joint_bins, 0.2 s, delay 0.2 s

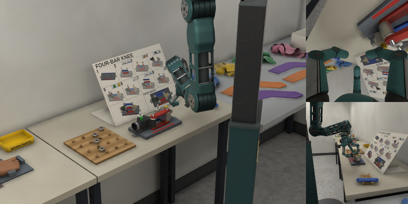R joints 55 -16 124 -33 -106 -41, 178 -270 98, 21 -51 -84, 93 -16 32, 46, tips 0 -31 136, 27 16 136, -27 16 136. Torso joints 811. Base. Camera -185 1736 1052, 22 -88 -42, -97 -24 -1

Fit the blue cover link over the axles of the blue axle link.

160 140 119 167 121 170 80 128 128 128 128 128 128 128 128 128 128 128 128 128
